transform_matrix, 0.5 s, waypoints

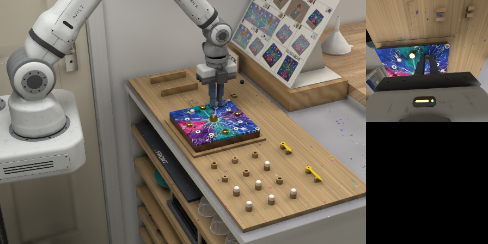R 582 63 72, -1 0 -100, 99 16 -1, 12. Base. Camera 115 -1494 952, 20 84 -51, 97 -24 -2
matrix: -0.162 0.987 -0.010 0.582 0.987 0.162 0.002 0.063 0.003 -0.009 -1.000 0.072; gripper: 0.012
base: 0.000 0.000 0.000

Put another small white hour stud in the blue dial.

matrix: -0.168 0.986 -0.008 0.582 0.986 0.168 0.000 0.063 0.002 -0.008 -1.000 0.061; gripper: 0.000
